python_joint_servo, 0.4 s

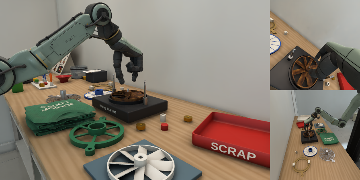R joints 21 19 106 6 -87 -9, 648 -172 128, 3 -1 -100, 98 -18 3, 24, tips 19 27 149, 19 86 150, 8 52 89, -13 48 80. Torso joints 646. Base. Camera 81 -676 269, 75 62 -24, 63 -77 -2
arm.servo_j([0.364, 0.329, 1.857, 0.112, -1.517, -0.152])
arm.gripper.move(0.024)
arm.move_thumb(0.019, 0.027, 0.149)
arm.move_index(0.019, 0.086, 0.150)
arm.move_middle(0.008, 0.052, 0.089)
arm.move_ring(-0.013, 0.048, 0.080)
torso.move(0.646)
base.move(0.000, 0.000, 0.000)

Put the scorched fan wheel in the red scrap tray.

arm.servo_j([0.367, 0.311, 1.843, 0.115, -1.482, -0.157])
arm.gripper.move(0.023)
arm.move_middle(0.007, 0.052, 0.089)
arm.move_ring(-0.013, 0.048, 0.079)
